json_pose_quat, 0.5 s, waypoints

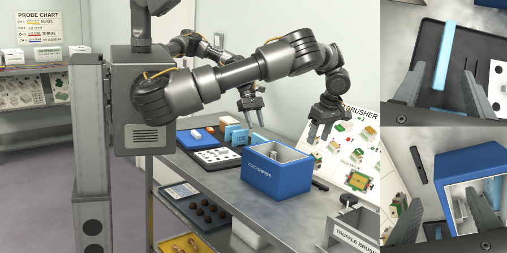R 622 -92 209, -8 20 -98, -93 -36 0, 56. L 566 321 119, 14 -56 -82, -97 -25 0, 47. Base. Camera -44 -1225 666, 19 93 -32, 98 -19 3
{"right": {"position": [0.622, -0.092, 0.209], "rotation": [0.060, -0.821, 0.561, 0.088], "gripper": 0.056}, "left": {"position": [0.566, 0.321, 0.119], "rotation": [0.185, 0.755, -0.583, 0.237], "gripper": 0.047}, "base": [0.000, 0.000, 0.000]}

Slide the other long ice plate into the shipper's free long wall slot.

{"right": {"position": [0.623, -0.092, 0.209]}, "left": {"position": [0.566, 0.321, 0.080], "gripper": 0.025}}
